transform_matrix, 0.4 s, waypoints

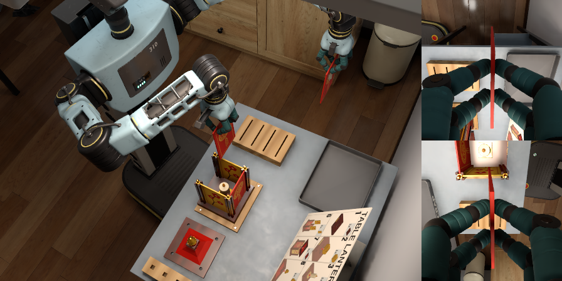R 440 -37 346, 2 0 -100, -99 -16 -2, 0, tips 19 -6 130, 19 7 131, -19 7 130, -19 -6 130. L 566 332 317, 0 0 -100, 99 16 0, 0, tips 19 7 130, 19 -6 130, -19 -6 130, -19 7 130. Base. Camera 889 -453 1317, -39 32 -86, 77 63 -11
right matrix: 0.156 -0.988 0.016 0.440 -0.988 -0.156 0.003 -0.037 0.000 -0.016 -1.000 0.346; gripper: 0.000; thumb: 0.019 -0.006 0.130; index: 0.019 0.007 0.131; middle: -0.019 0.007 0.130; ring: -0.019 -0.006 0.130
left matrix: -0.163 0.987 0.002 0.566 0.987 0.163 -0.001 0.332 -0.002 0.001 -1.000 0.317; gripper: 0.000; thumb: 0.019 0.007 0.130; index: 0.019 -0.006 0.130; middle: -0.019 -0.006 0.130; ring: -0.019 0.007 0.130
base: 0.000 0.000 0.000

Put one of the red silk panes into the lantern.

right matrix: 0.165 -0.986 -0.001 0.425 -0.986 -0.165 -0.002 -0.115 0.001 0.001 -1.000 0.336; thumb: 0.019 0.013 0.118; index: 0.019 -0.025 0.109; middle: -0.019 -0.024 0.109; ring: -0.019 0.023 0.110
left matrix: -0.163 0.987 -0.003 0.566 0.987 0.163 0.003 0.333 0.003 -0.003 -1.000 0.317; thumb: 0.019 -0.012 0.120; index: 0.019 0.023 0.109; middle: -0.019 0.023 0.109; ring: -0.019 -0.024 0.109
base: 0.001 0.001 0.000
